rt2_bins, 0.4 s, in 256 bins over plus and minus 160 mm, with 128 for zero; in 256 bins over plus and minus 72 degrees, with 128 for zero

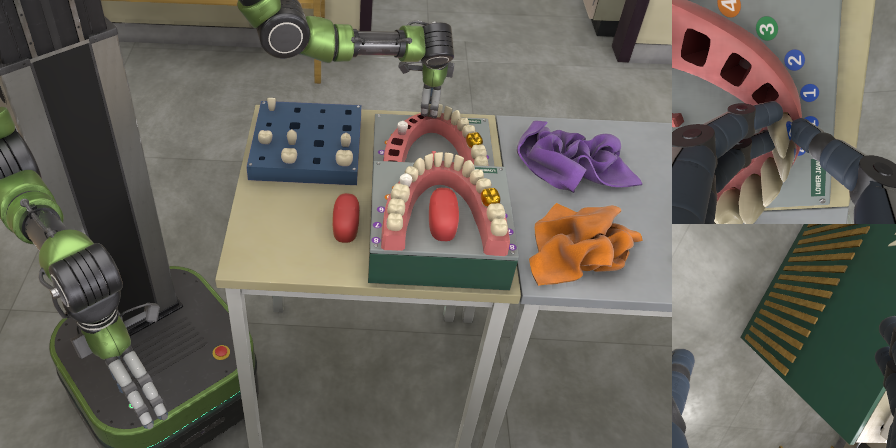R 617 -222 162, 53 0 -85, 85 0 53, 126, tips 0 -75 146, 12 74 147, -12 74 147. L 258 736 58, 0 0 -100, -63 78 0, 5, tips 0 12 144, 12 -10 146, -12 -11 146. Base. Camera 1276 -369 1153, -55 44 -71, 62 79 1

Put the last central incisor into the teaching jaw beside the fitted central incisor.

0 128 129 128 128 128 128 0 128 128 128 128 128 128 128 128 128 123 123 141 128 128 128 228 128 136 130 128 120 130 128 121 129 128 128 128
